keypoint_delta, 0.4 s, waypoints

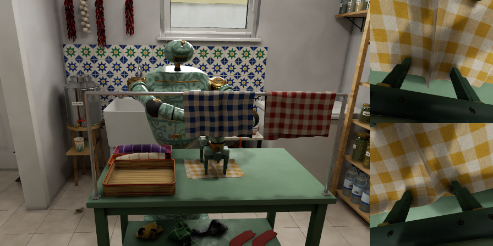R 138 577 1201, -1 100 0, -100 -1 -4, 76. L 152 576 1079, 1 100 1, 100 -1 5, 76. Base. Camera 596, 0 30 95, 100 -2 0

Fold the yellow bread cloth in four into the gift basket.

R500508501500500499500501497 L500508501500500499500501498 B500500500
